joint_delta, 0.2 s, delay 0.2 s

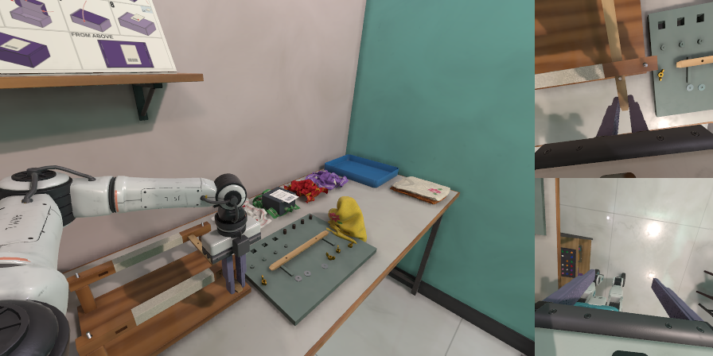R joints 135 32 -106 94 -53 97 -121, 416 -145 416, 0 0 -100, 0 -100 0, 128. L joints 73 87 -82 107 -94 82 110, 371 461 124, 0 0 -100, 100 -2 0, 19. Torso joints 393. Base. Head 49 24. Camera 131 69 616, 60 69 -41, 75 -66 0

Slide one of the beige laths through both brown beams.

L498505502486503499481481 B500500500
